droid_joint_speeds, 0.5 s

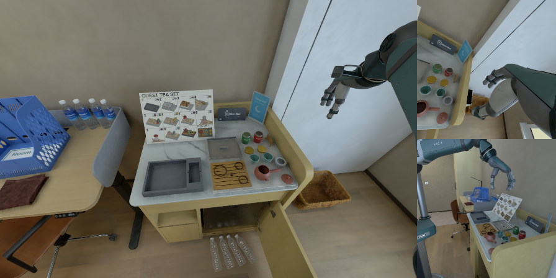R joints -40 26 52 65 0, 534 422 413, 0 0 -100, 76 64 0, 61, tips 15 8 124, 24 82 126, 6 86 125. Torso joints 630. Base. Head 60 45. Camera -19 244 695, 35 62 -70, 87 -50 0

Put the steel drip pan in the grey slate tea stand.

[-0.25, 0.07, 0.33, -0.41, -0.01, 0.68, 0.000, 0.022, 0.000, 0.000, -0.019, 0.000, 0.001, -0.022, 0.000, 0.000, 0.000, 0.000, 0.000, 0.00, 0.00]
